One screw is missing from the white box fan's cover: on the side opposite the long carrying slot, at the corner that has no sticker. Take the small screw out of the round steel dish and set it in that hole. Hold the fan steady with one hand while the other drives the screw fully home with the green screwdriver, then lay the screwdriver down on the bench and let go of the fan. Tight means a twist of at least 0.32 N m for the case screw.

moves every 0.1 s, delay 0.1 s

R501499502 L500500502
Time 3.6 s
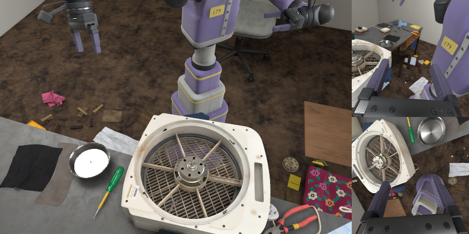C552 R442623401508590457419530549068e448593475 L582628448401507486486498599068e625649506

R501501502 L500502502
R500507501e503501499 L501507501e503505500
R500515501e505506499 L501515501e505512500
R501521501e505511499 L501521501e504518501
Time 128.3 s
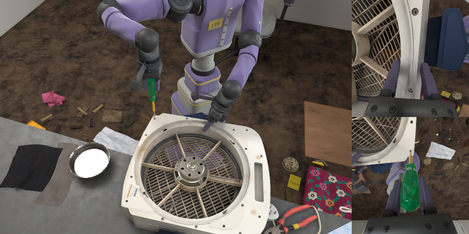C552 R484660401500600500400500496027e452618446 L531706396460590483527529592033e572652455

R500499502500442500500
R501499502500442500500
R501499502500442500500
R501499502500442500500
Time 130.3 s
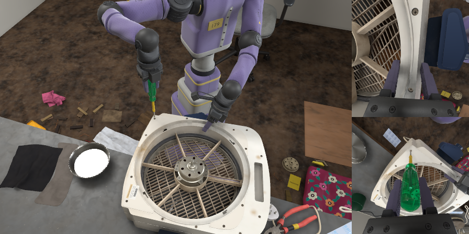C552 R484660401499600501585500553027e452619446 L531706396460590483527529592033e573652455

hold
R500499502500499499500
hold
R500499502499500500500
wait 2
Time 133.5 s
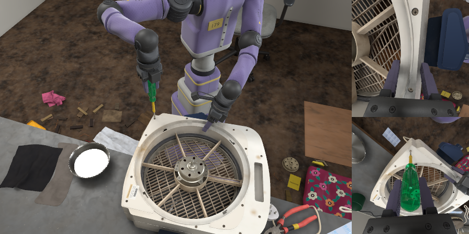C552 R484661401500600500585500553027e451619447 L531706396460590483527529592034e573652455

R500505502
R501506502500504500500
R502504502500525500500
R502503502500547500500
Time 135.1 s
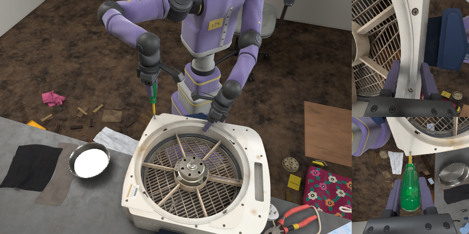C552 R485663401499600501446500416027e452619446 L531707396460590483527529592033e572652455

R501503501499560500500
R501503500499560499500
R501503500499560499500
R501503501499560499500
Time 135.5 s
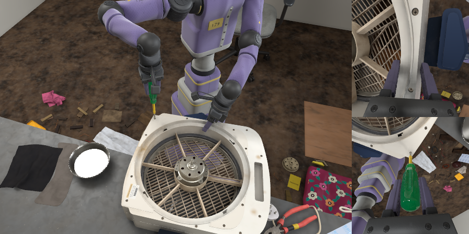C552 R485663400499600500401499490027e452619446 L531707396460590483527529592033e572652455

R501503501499560499500
R501503501500559499500
R501503501500559499500e500505498
R501503501499560499500
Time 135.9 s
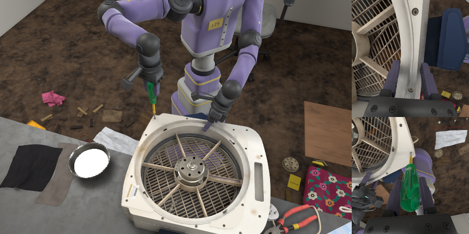C552 R484663400499600501430499571027e452619446 L531707396460590483526529592033e573652455

R501503501499560499500
R501503501499560499500
R501503501499560499500
R501502502499555499500
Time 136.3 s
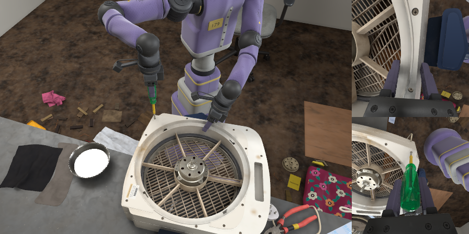C552 R484663400499600501512499599027e452619446 L531707396460590483526529592033e573652455

R501495502499535499500
R501489501499509499500
R502490502499478500500
R502495502500454500500
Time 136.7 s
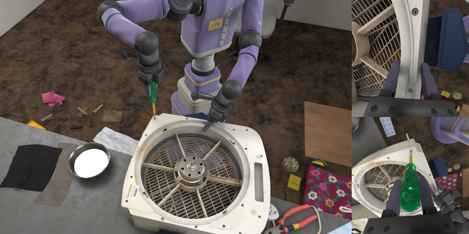C552 R484660400500600500544500590027e452619446 L531706396460590483527529592033e573652455

R501498501500444500500
R501499502500442500500
R501499502500442500500
R501499502499442500500
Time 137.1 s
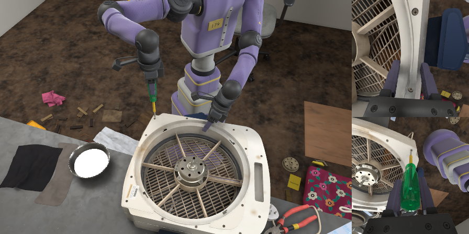C552 R484660400500600501462499592027e452619445 L531706396460590483527529592033e573652455

R501499502499442500500
R502499502500442500500
R502499502500442500500
R501499502500442500500e500505497
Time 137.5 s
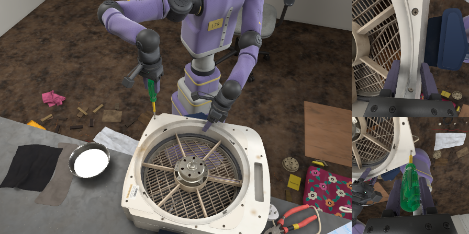C552 R485660400500600500404500528027e452619445 L531706396460590483527529592033e573652455

R501499503500442500500
R501499503500442500500
R500499503500442500500
R500499503500443500500
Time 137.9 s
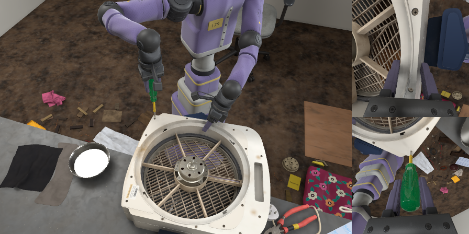C552 R485660400500600500418500443027e452619446 L531706396460590483527529592033e573652455

R500499502500442500500
R500499502500442500500
R500499502500442500500
R500499502501442500500
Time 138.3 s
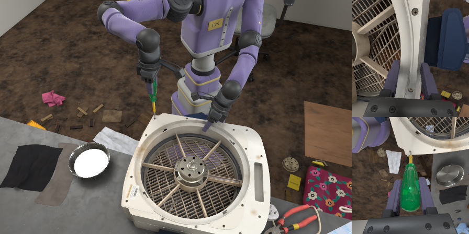C552 R485660401500600500493500400027e452619446 L531706396460590483527529592033e573652455

R500499502501442500500
R500499502500442500500
R500499502500442500500e500504498
R500499502500442500500
